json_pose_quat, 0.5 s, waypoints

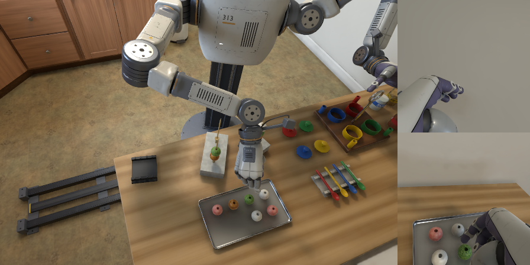R 597 94 87, 8 37 -93, 98 -21 0, 22, tips 15 21 124, 15 73 125, 6 43 74, -10 40 66, -21 39 59. L 372 443 294, 87 -48 -6, -46 -78 -42, 96, tips 15 12 123, 21 -106 124, 4 -106 125, -13 -107 122, -28 -104 102. Base. Camera 921 -95 755, -59 -1 -81, -9 99 5
{"right": {"position": [0.597, 0.094, 0.087], "rotation": [0.123, -0.763, -0.617, -0.149], "gripper": 0.022, "thumb": [0.015, 0.021, 0.124], "index": [0.015, 0.073, 0.125], "middle": [0.006, 0.043, 0.074], "ring": [-0.010, 0.040, 0.066], "little": [-0.021, 0.039, 0.059]}, "left": {"position": [0.372, 0.443, 0.294], "rotation": [0.023, 0.650, -0.331, 0.684], "gripper": 0.096, "thumb": [0.015, 0.012, 0.123], "index": [0.021, -0.106, 0.124], "middle": [0.004, -0.106, 0.125], "ring": [-0.013, -0.107, 0.122], "little": [-0.028, -0.104, 0.102]}, "base": [0.000, 0.000, 0.000]}

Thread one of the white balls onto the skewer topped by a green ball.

{"right": {"position": [0.605, 0.120, 0.033], "rotation": [0.123, -0.760, -0.620, -0.151], "gripper": 0.021, "thumb": [0.015, 0.021, 0.125], "middle": [0.006, 0.043, 0.073], "ring": [-0.010, 0.041, 0.065], "little": [-0.022, 0.040, 0.059]}, "left": {"position": [0.371, 0.443, 0.295], "rotation": [0.023, 0.649, -0.332, 0.684]}}
